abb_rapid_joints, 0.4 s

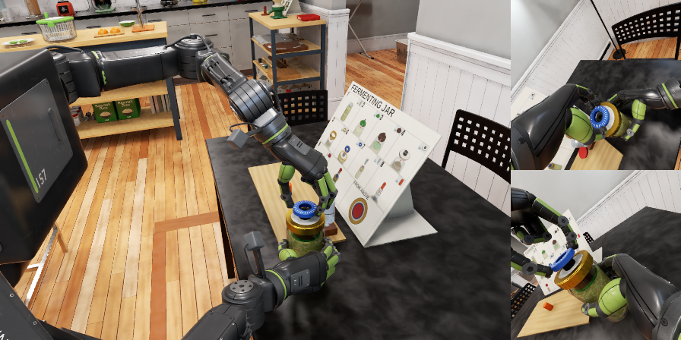R joints 41 34 -79 92 133 18 1, 519 19 90, 18 95 -27, 98 -18 0, 69, tips 15 5 125, 21 89 126, 4 90 126, -13 91 122, -28 87 109. L joints 88 30 -95 102 58 -59 52, 518 21 188, 0 -1 -100, -87 49 0, 42, tips 15 -19 124, 24 -76 125, 6 -76 125, -10 -43 56, -22 -41 51. Torso joints 395. Base. Camera 390 -559 610, 6 87 -50, 99 -10 -7
T_ROB_R: MoveAbsJ [41.4,34.2,-78.8,91.9,132.5,17.7,1.4], vmax, fine, tool0;
T_ROB_R: g_MoveTo 69.3;
T_ROB_R: Set_thumb [15.2,5.4,124.6];
T_ROB_R: Set_index [20.5,89.2,125.6];
T_ROB_R: Set_middle [4.3,90.0,125.6];
T_ROB_R: Set_ring [-12.6,90.8,122.1];
T_ROB_R: Set_little [-27.6,87.2,109.1];
T_ROB_L: MoveAbsJ [88.0,29.7,-94.7,101.9,58.4,-59.0,52.5], vmax, fine, tool0;
T_ROB_L: g_MoveTo 41.9;
T_ROB_L: Set_thumb [15.2,-18.8,124.1];
T_ROB_L: Set_index [24.1,-75.6,125.0];
T_ROB_L: Set_middle [6.1,-75.8,125.1];
T_ROB_L: Set_ring [-10.4,-43.0,55.8];
T_ROB_L: Set_little [-21.9,-41.2,50.9];
Set_torso [394.6];
Set_base [0.0,0.0,0.0];

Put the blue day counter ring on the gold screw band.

T_ROB_R: MoveAbsJ [41.4,34.3,-78.7,91.9,132.4,17.6,1.5], vmax, fine, tool0;
T_ROB_R: g_MoveTo 54.6;
T_ROB_R: Set_thumb [15.8,33.3,121.6];
T_ROB_R: Set_index [20.1,76.1,125.6];
T_ROB_R: Set_middle [4.3,81.4,124.5];
T_ROB_R: Set_ring [-12.6,87.5,122.2];
T_ROB_R: Set_little [-27.5,88.1,109.1];
T_ROB_L: MoveAbsJ [87.1,29.5,-95.0,101.8,57.2,-58.5,52.9], vmax, fine, tool0;
T_ROB_L: g_MoveTo 27.4;
T_ROB_L: Set_thumb [16.6,-30.8,122.1];
T_ROB_L: Set_index [22.1,-69.6,124.0];
T_ROB_L: Set_middle [6.1,-69.2,123.5];
T_ROB_L: Set_ring [-10.6,-43.3,55.6];
T_ROB_L: Set_little [-21.9,-42.2,50.9];
Set_base [0.1,0.2,0.0];
